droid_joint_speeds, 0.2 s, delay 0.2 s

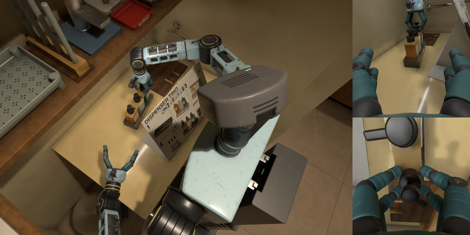R joints 69 42 -82 79 75 -80 33, 536 -238 139, 0 0 -100, 100 8 0, 26, tips 19 -21 131, 19 21 131, -19 21 131, -19 -21 131. L joints 5 58 -50 104 -4 31 123, 408 98 164, 44 -90 -7, -89 -43 -13, 112, tips 19 66 131, 19 -66 131, -19 -66 131, -19 66 131. Torso joints 808. Base. Camera 85 240 1099, 20 -40 -90, -85 -52 4

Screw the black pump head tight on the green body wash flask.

[0.02, 0.01, -0.02, 0.02, 0.02, 0.00, -0.77, 0.85, 0.000, 0.005, 0.000, 0.000, 0.000, 0.000, 0.000, 0.000, 0.000, 0.000, 0.000, 0.000, 0.00, 0.00, 0.00, 0.00, 0.00, 0.00, 0.00, 0.00, 0.000, 0.000, 0.000, 0.000, 0.000, 0.000, 0.000, 0.000, 0.000, 0.000, 0.000, 0.000, 0.000, 0.000, 0.000, 0.00]
